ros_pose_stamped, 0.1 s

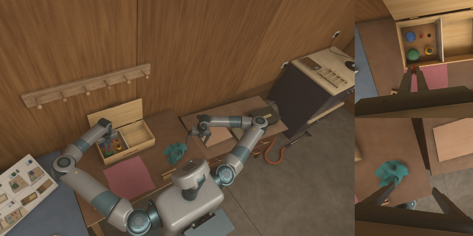R 440 -405 161, 0 0 -100, -45 -89 0, 128. L 657 178 180, -1 0 -100, 0 -100 0, 15. Base. Camera -151 355 1537, 47 -42 -77, -51 -85 14
right_pose: {position: {x: 0.4399, y: -0.4046, z: 0.1606}, orientation: {x: -0.973, y: 0.232, z: -0.001, w: 0.001}}
right_gripper: {position: 0.1280}
left_pose: {position: {x: 0.6569, y: 0.1775, z: 0.1795}, orientation: {x: -1.000, y: 0.000, z: 0.004, w: 0.002}}
left_gripper: {position: 0.0148}
base: {forward: 0.0000, left: 0.0000, turn_left: 0.000}

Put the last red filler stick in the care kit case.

right_pose: {position: {x: 0.4398, y: -0.4046, z: 0.1607}, orientation: {x: -0.973, y: 0.232, z: -0.001, w: 0.002}}
left_pose: {position: {x: 0.7140, y: 0.1329, z: 0.1786}, orientation: {x: -1.000, y: 0.000, z: -0.001, w: -0.001}}
left_gripper: {position: 0.0089}
base: {forward: 0.0001, left: 0.0000, turn_left: 0.000}
